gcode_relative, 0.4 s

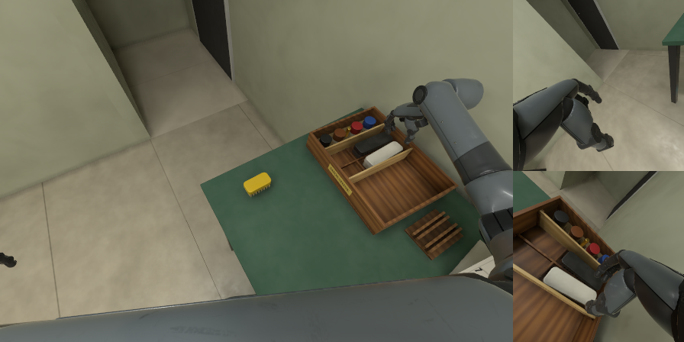R 585 -516 137, -15 -20 -97, 92 32 -21, 50, tips 17 13 124, 27 80 125, 6 80 125, -13 40 67. L 232 508 208, 0 1 -100, -100 -8 0, 46, tips 16 -4 123, 27 -88 125, 6 -44 75, -13 -40 66. Base. Head -6 58. Camera 119 -7 744, 52 -5 -85, -10 -100 0

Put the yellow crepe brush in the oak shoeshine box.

T1 G91 G1 X-5.0 Y33.2 Z11.2 A0.0 B0.0 C0.0 S50.3
T2 G91 G1 X0.0 Y0.0 Z0.0 A0.0 B0.0 C0.0 S45.4
